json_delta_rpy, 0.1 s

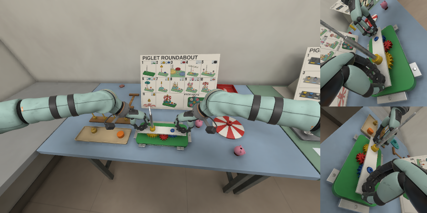R 547 -4 53, -1 0 -100, 26 97 0, 22, tips 12 19 105, 21 53 106, 5 55 106. L 534 186 53, 1 0 -100, -48 88 -1, 18, tips 13 -24 104, 21 -56 105, 4 -54 105. Base. Head 11 26. Camera 231 19 469, 73 17 -67, 18 -98 -5

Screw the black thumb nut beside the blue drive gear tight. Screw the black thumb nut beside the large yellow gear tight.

{"right": {"position": {"x": 0.0, "y": -0.4, "z": -0.1}, "rotation": {"roll": -0.1, "pitch": 0.1, "yaw": -8.3}, "grip": 0.05, "thumb": {"thumb_x": 0.9, "thumb_y": 8.2, "thumb_z": -3.6}, "index": {"index_x": -0.5, "index_y": -4.4, "index_z": -2.0}, "middle": {"middle_x": -0.5, "middle_y": -4.4, "middle_z": -2.3}}, "left": {"grip": 0.04}}
